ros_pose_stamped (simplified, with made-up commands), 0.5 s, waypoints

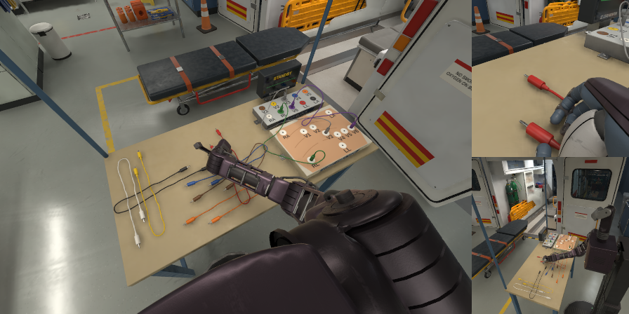R 551 -169 856, 53 25 -81, 42 -91 0, 14, tips 14 21 91, 14 58 91, 5 36 62, -8 33 55, -18 32 50. Base. Head -28 57. Camera 113 -35 1495, 48 -25 -84, -47 -88 0
pose: {position: {x: 0.5508, y: -0.1689, z: 0.8565}, orientation: {x: -0.930, y: -0.204, z: -0.300, w: 0.066}}
gripper: {position: 0.0137}
thumb: {thumb_x: 0.0139, thumb_y: 0.0205, thumb_z: 0.0908}
index: {index_x: 0.0142, index_y: 0.0575, index_z: 0.0914}
middle: {middle_x: 0.0053, middle_y: 0.0362, middle_z: 0.0624}
ring: {ring_x: -0.0080, ring_y: 0.0332, ring_z: 0.0551}
little: {little_x: -0.0182, little_y: 0.0324, little_z: 0.0501}
base: {forward: 0.0000, left: 0.0000, turn_left: 0.000}
head: {pan: -0.489, tilt: 0.996}

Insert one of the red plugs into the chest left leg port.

pose: {position: {x: 0.5537, y: -0.1687, z: 0.8469}, orientation: {x: -0.930, y: -0.204, z: -0.300, w: 0.067}}
gripper: {position: 0.0130}
thumb: {thumb_x: 0.0142, thumb_y: 0.0177, thumb_z: 0.0906}
index: {index_x: 0.0157, index_y: 0.0481, index_z: 0.0916}
middle: {middle_x: 0.0053, middle_y: 0.0369, middle_z: 0.0633}
ring: {ring_x: -0.0081, ring_y: 0.0333, ring_z: 0.0545}
little: {little_x: -0.0180, little_y: 0.0328, little_z: 0.0496}
base: {forward: 0.0000, left: -0.0001, turn_left: 0.000}
head: {pan: -0.472, tilt: 0.996}
